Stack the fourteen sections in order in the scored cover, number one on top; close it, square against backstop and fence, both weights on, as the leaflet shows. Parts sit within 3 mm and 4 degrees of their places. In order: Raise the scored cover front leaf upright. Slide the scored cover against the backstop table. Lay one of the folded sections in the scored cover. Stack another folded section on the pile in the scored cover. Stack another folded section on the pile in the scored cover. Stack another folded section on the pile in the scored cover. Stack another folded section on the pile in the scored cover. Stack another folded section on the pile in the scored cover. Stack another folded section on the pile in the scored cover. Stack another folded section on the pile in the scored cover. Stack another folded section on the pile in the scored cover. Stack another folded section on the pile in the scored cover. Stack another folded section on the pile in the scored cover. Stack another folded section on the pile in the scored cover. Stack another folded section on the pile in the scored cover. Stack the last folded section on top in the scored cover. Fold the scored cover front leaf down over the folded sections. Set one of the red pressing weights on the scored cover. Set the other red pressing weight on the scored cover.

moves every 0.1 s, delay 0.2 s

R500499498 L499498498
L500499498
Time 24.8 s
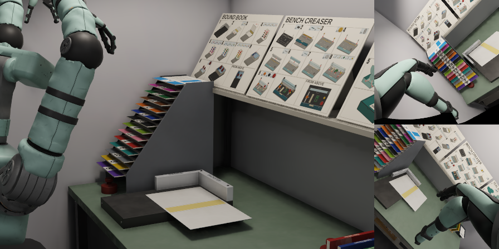C511 R437526645500600500584500554081t513490603i518589604m503590605e442521574 L380509739500600500416500446080t513510603i518411604m503411605e367520683

hold
Re504497500 Le508497497
Re506495499 Le512494495
R499500498e507494499 Le513493495
Re508494499 L500499498e514493495
Re508492498 Le514492495
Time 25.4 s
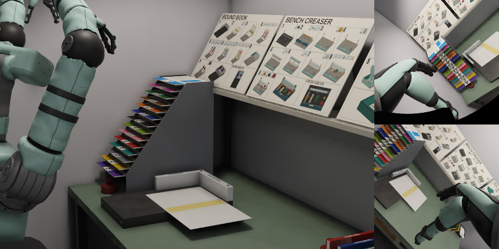C511 R437526645500600500584500554081t513490603i518589604m503590605e443520573 L381509739500600500416500446080t513510603i518411604m503411605e370519682

Re508491498 Le515491495
Re509491498 Le515491496
Re509490498 Le515490496
Re509489498 Le515490496
Re509489498 Le515490497
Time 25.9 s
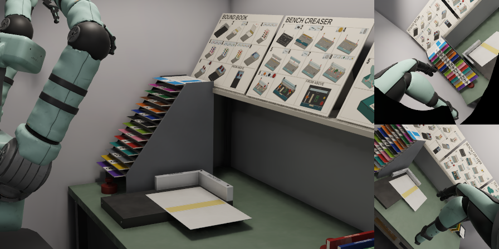C511 R437526645500600500584500554081t513490603i518589604m503590605e447514572 L381509739500600500416500446080t513510603i518411604m503411605e379512678

Re509489499 Le514490497
Re508489499 Le513490498
Re508489499 Le513491498
Re507489499 Le512491499
R500499499e507489499 Le511491499
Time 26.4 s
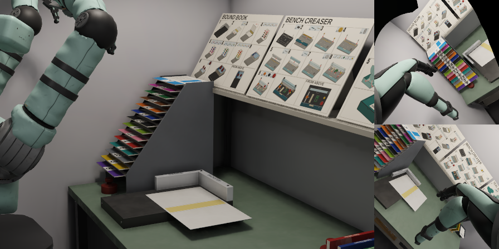C511 R437526645500600500584500554081t513490603i518589604m503590605e452507571 L381509739500600500416500446080t513510603i518411604m503411605e386506676

Re507489499 Le510491499
Re507489499 Le510491499
Re507489500 Le510492500
Re506489500 Le509492500
Re506489500 L499499499e508492500
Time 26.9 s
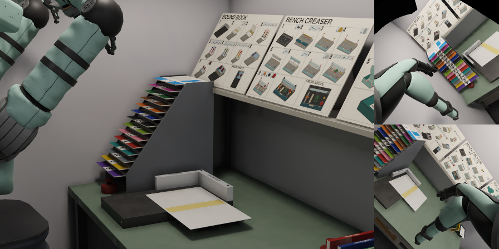C511 R437526645500600500584500554081t513490603i518589604m503590605e455500570 L381509739500600500416500446080t513510603i518411604m503411605e391501675

Re506490501 Le508492501
R499498498e506489501 L499498498e508492501
Re506489501 Le508492501
Re506490502 Le508493501
Re505492502 Le506494501
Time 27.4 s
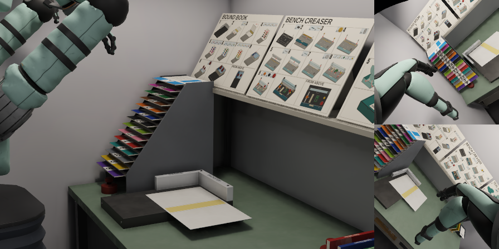C511 R437526645500600500584500554081t513490603i518589604m503590605e458494570 L381509738500600500416500446080t513510603i518411604m503411605e395496675

Re503494501 Le504496501
R499498499e502495501 L500498499e503497501
Re502496501 L499497499e502497501
Le502497501
hold
